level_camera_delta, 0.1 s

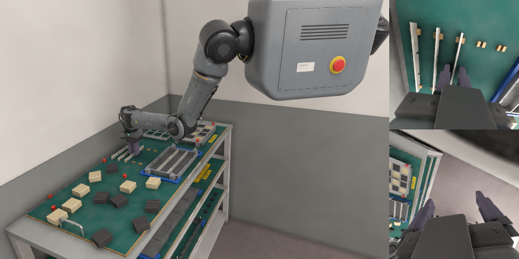R 389 257 1376, 0 100 0, 98 0 18, 94. L -318 626 1124, 0 100 0, 91 0 -40, 20. Base. Camera 656, -1 41 91, 100 3 0

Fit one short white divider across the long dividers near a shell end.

R500500500 L500502500500500500500 B500500500
